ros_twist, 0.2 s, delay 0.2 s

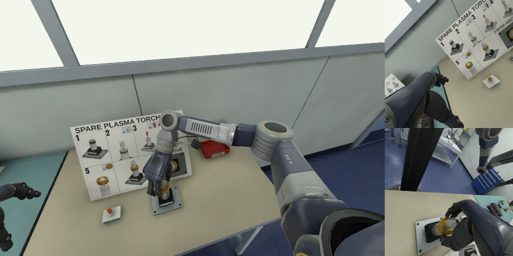R 431 -4 110, -1 1 -100, -74 67 1, 42, tips 15 19 124, 24 76 125, 6 76 125, -10 41 59, -22 41 53. L 378 334 212, 0 0 -100, -100 0 0, 96, tips 15 12 123, 21 -106 124, 4 -106 125, -13 -107 122, -28 -104 102. Base. Camera 116 -22 615, 75 -21 -63, -27 -96 0

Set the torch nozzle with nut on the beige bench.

right_twist: {linear: {x: 0.001, y: -0.001, z: 0.044}, angular: {x: 0.00, y: 0.00, z: 0.00}}
right_gripper: {position: 0.042}
right_thumb: {thumb_x: 0.000, thumb_y: 0.000, thumb_z: 0.000}
right_index: {index_x: 0.000, index_y: 0.000, index_z: 0.000}
right_middle: {middle_x: 0.000, middle_y: 0.000, middle_z: 0.000}
right_ring: {ring_x: 0.000, ring_y: -0.001, ring_z: 0.008}
right_little: {little_x: 0.004, little_y: -0.003, little_z: 0.010}
left_twist: {linear: {x: 0.000, y: 0.000, z: 0.000}, angular: {x: 0.00, y: 0.00, z: 0.00}}
left_gripper: {position: 0.096}
left_thumb: {thumb_x: 0.000, thumb_y: 0.000, thumb_z: 0.000}
left_index: {index_x: 0.000, index_y: 0.000, index_z: 0.000}
left_middle: {middle_x: 0.000, middle_y: 0.000, middle_z: 0.000}
left_ring: {ring_x: 0.000, ring_y: 0.000, ring_z: 0.000}
left_little: {little_x: 0.000, little_y: 0.000, little_z: 0.000}
cmd_vel: {linear: {x: 0.000, y: 0.000}, angular: {z: 0.00}}
